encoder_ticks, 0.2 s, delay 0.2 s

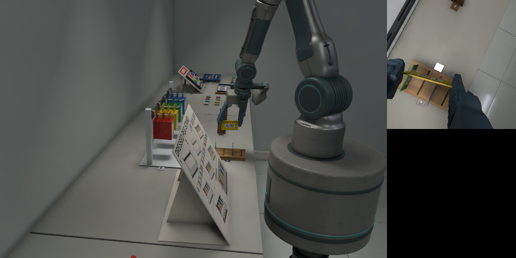R joints 41 21 139 -59 10 -92, 322 -298 135, 10 -28 -96, -94 -33 0, 69. Torso joints 220. Base. Camera 127 1090 611, 25 -90 -34, -96 -27 1
2511,2286,3626,1376,2161,999,69,220,0,0,2048

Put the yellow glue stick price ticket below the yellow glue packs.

2479,2290,3594,1489,2245,1103,65,220,0,0,2048
